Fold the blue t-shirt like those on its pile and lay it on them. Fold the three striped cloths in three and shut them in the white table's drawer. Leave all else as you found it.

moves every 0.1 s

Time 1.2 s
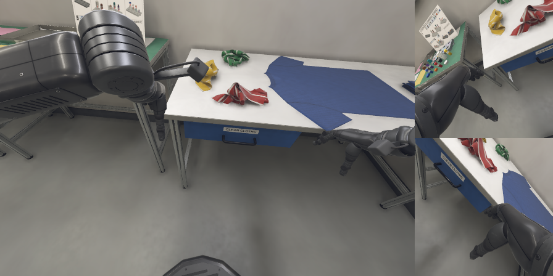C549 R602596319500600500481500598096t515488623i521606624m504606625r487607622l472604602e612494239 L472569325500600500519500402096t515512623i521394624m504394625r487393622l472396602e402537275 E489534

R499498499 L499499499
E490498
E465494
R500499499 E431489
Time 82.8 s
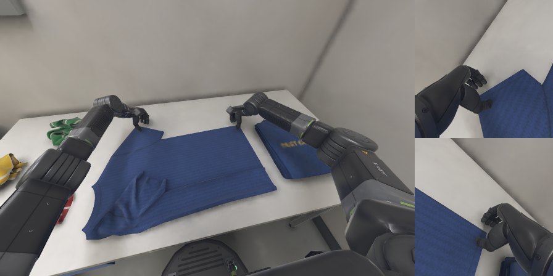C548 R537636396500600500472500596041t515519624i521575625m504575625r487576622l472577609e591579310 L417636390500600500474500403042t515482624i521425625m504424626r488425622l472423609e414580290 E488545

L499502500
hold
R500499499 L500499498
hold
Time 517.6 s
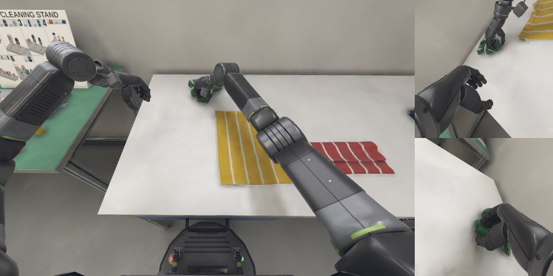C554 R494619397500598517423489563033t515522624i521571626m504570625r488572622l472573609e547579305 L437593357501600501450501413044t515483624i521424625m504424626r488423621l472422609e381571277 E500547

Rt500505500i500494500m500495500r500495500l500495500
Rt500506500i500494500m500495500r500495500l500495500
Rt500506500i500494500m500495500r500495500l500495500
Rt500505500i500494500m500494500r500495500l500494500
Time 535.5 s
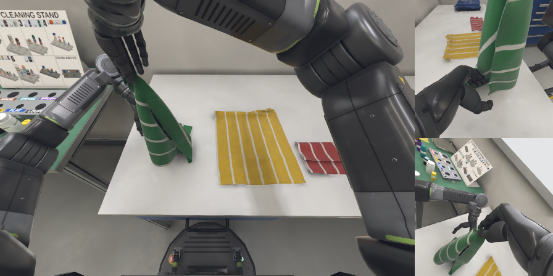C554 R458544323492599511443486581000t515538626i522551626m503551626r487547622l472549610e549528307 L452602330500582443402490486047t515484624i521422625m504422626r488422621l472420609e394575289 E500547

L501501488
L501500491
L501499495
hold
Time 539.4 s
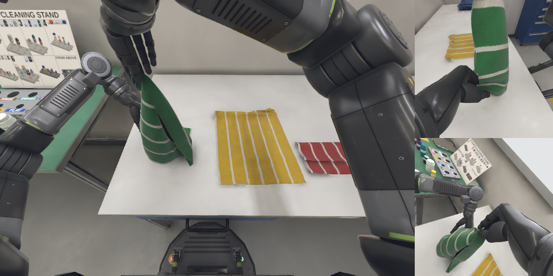C554 R464543322492599510443487581000t515538626i522551626m503551626r487547622l472549610e555528307 L449597326501586448403488479000t515460626i521448626m504452626r488453622l472451609e388573284 E500547

R536494495499500499500 L484464497511490506500
R535494495498500499500 L484463496510489506500
R529493493e523496496 L486463494510489505500e482479485
R523490491499501498500e519487493 L489463491509489504500e483480484
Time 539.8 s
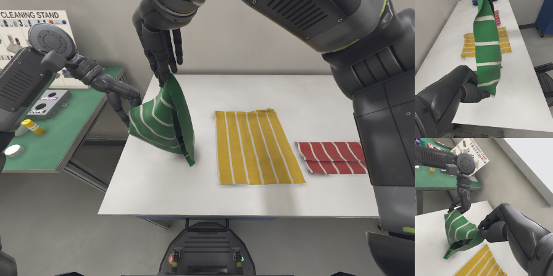C554 R478541320493599508443489582000t515538626i522551626m503551626r487547622l472549610e566528306 L442582325500593462409485462000t515460626i521448626m504452626r488453622l472451609e380565277 E500547

R517488489498501498500e515481491 L492463488508488503500e486482485
R514487489498502499500e510483492 L493462487508488503500
R513487489 L493462487509488503500
R513487489499501499500 L494463488509487503500
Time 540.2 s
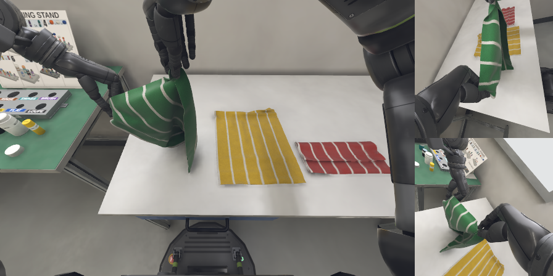C554 R484536316495600507445491583000t515538626i522551626m503551626r487547622l472549610e572522304 L438567321502597475418487444000t515460626i521448626m504452626r488453622l472451609e374557271 E500547

R513487489498501498500 L495464488508487503500
R513486489498502499500 L494463487507488503500
R512487488498502499500 L494463485507488503500
R510488487499502499500 L496464484507488503500
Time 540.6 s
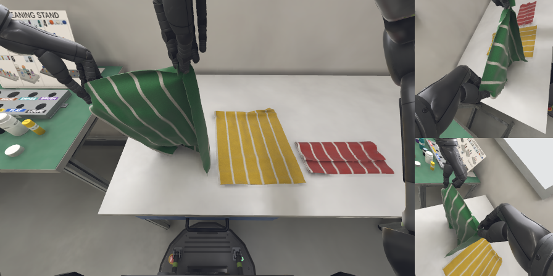C554 R489531311497600504447495584000t515538626i522551626m503552626r487547622l472549610e574519302 L435552316501599487431491429000t515460626i521448626m504452626r488453622l472451609e372551267 E500547

R508489486499502499500e504484491 L498465481506489502500
R506489484498502499500e505478487 L499467478504489501500
R505490484498503499500 L499468477503489501500
R504490484499503499500 L499467477503489501500e499478495
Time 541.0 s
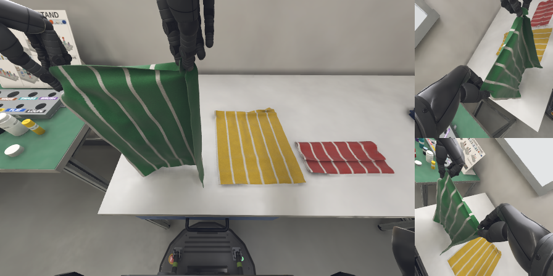C554 R491527305498600502450497586000t515538626i522551626m503552626r487547622l472549610e576511298 L434537308500600494444495417000t515460626i521448626m504452626r488453622l472451609e372544267 E500547

R504490484499502499500e500484490 L499467478503490501500e499474490
R505490485498502499500e504481486 L499469478503490501500e499473488
R505492488498502499500e503485489 L500474481503491500500e500478489
R504494490499502499500 L500480487502494500500e499483489
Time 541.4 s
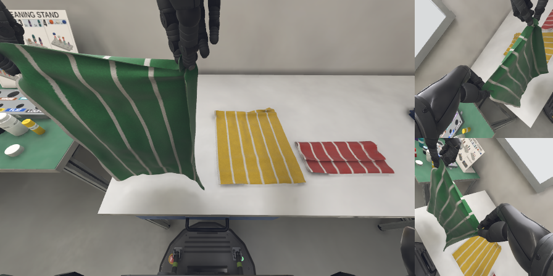C554 R492523299499600500452500588000t515539625i522551626m503552627r487547622l472549610e576505293 L434525300500600499457499410000t516460626i521448626m504452625r488453622l472451609e372533263 E500547

L500489494501497500500
R502499499 L500496498
hold
hold
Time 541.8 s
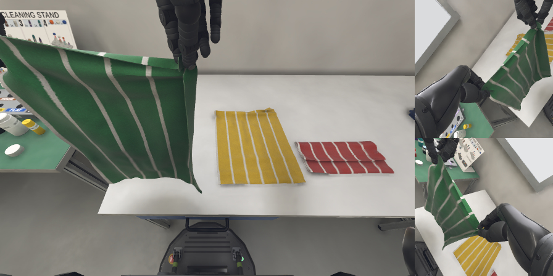C554 R493522298500600500453500588000t515539625i522552626m503552627r487547622l472549610e576504292 L434522298500600500460500408000t516460626i521448626m504452625r488453622l472451609e372530261 E500547

hold
hold
hold
hold
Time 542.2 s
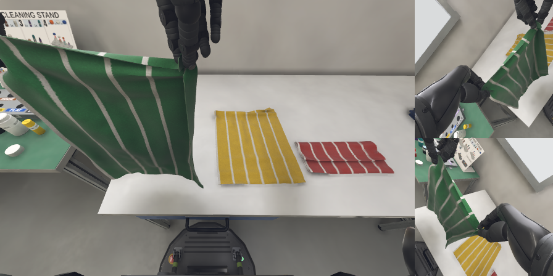C554 R493522298500600500453500588000t515539625i522552626m503552627r487547622l472549610e576504292 L434522298500600500460500408000t516460626i521448626m504452625r488453622l472451609e372530261 E500547

R501503495500498500500 L499503496
R500508490500496500500 L498508490
R499513483500493499500 L497513484
R498516479500492499500 L497516479
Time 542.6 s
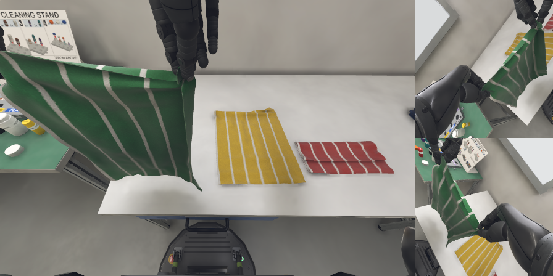C554 R492525294500600500448500586000t515539625i522552626m503552627r487547622l472549610e576505293 L433526294500600500460500408000t516460626i521448626m504452625r488453622l472451609e370532257 E500547

R498517477500491500500 L496517477
R498518479500491500500 L496518480
R499521493500493500500 L498520494
R500524509500495500500 L499523509
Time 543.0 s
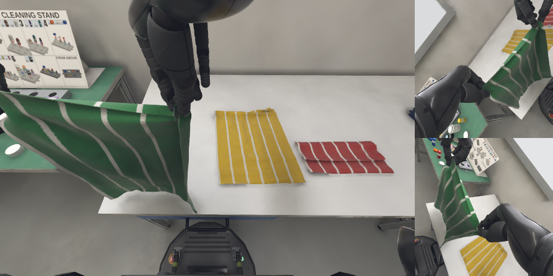C554 R490532287500600500439500580000t515539625i522552626m503552627r487547622l472549610e577509296 L431532287500600501460501408000t516460626i521448626m504452625r488453622l472451609e366538250 E500547

R501526519499497500500 L499524519
R500526522499498500500 L499525522
R500526521500498499500 L499525522
R500525521500497499500 L499525521
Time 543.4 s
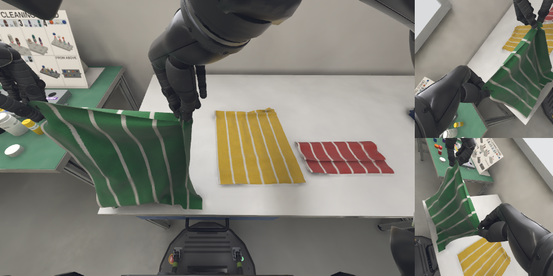C554 R490544295500600499436500577000t515539625i522552626m503552627r487547622l472549610e579517300 L431544295500600500460500409000t516460626i521448626m504452625r488453622l472451609e364543246 E500547

R501525521500497500500 L499525520
R501525521 L499525521
R501525522501499500500 L499524523
R501526524 L500524524500500500500
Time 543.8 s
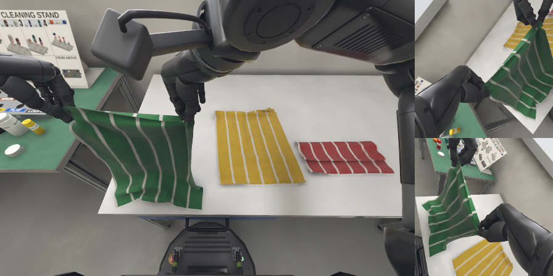C554 R489553303500600499434500575000t515539625i522552626m503552627r487547622l472549610e581527303 L430553303500600500460500409000t516460626i521448626m504452625r488453622l472451609e364546245 E500547

R502525525500499500500e506518503 L500525524
R502525525 L500525525500499500500
R502524525 L500524526
R502525525 L500524526
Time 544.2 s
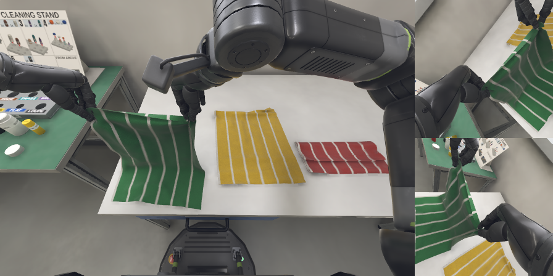C554 R489565314500600499433501574000t515539625i522552626m503552627r487547622l472549610e583534304 L430565315500600499461499408000t516460626i521448626m504452625r488453622l472451609e364548248 E500547

R502525526 L500524525501499501500
R502525525 L500524525e502504509
R502525525 L501525525e503503510
R502525525 L500524525
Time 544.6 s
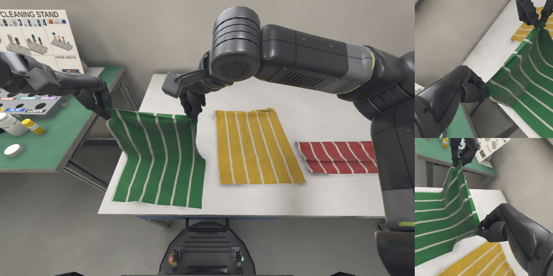C554 R489575325500600499433501574000t515539625i522552626m503552627r487547622l472549610e584542305 L430575326500600500462499408000t516460626i521448626m504452625r488453622l472451609e366550252 E500547

R502524525 L500524525500499500500
R502524525 L500524525
R502524525501501500500 L500523525501499500500
R502523524 L500522524
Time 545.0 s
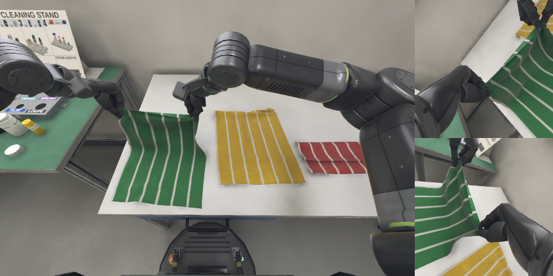C554 R489585336500600499433500575000t515539625i522552626m503552627r487547622l472549610e583549306 L430585336500600499463499407000t516460626i521448626m504452625r488453622l472451609e368553258 E500547

R502522523e495511502 L500522523501499500500
R502522523500501500500e495510502 L500522523
R502522524e494511502 L500522524
R502523524501501499500 L500523524500499501500
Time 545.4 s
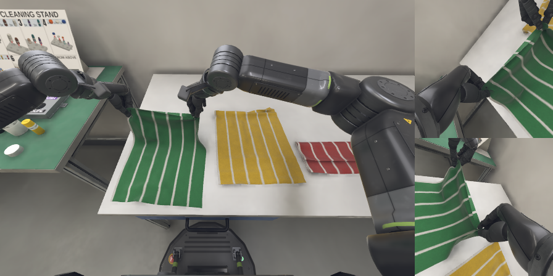C554 R489593345499600499434501575000t515539625i522552626m503552627r487547622l472549610e581553306 L430593345500600500464500407000t516460626i521448626m504452625r488453622l472451609e371556265 E500547

R502523524501501499500 L500523524
R502522523501501500500 L500522523501499500500
R502521522 L499520522501499500500
R502519520501502500500 L499519520
